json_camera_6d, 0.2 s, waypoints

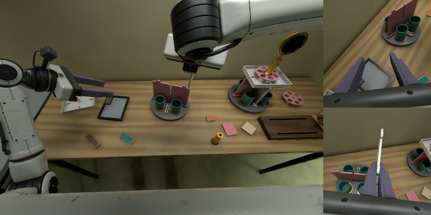R 108 -142 432, 24 -13 96, 94 26 -20, 5. L -221 -74 518, 55 1 83, 65 62 -44, 62. Base. Camera 562, 0 -58 -81
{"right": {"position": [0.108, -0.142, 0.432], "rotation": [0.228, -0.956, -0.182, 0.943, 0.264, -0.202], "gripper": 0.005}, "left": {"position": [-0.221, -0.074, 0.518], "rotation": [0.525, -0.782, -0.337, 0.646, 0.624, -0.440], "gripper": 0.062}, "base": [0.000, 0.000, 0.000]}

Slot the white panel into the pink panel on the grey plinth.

{"right": {"position": [0.064, -0.147, 0.450], "rotation": [0.220, -0.959, -0.179, 0.950, 0.252, -0.182], "gripper": 0.000}, "left": {"position": [-0.221, -0.074, 0.517], "rotation": [0.524, -0.782, -0.338, 0.646, 0.624, -0.441], "gripper": 0.062}, "base": [0.000, 0.000, 0.000]}
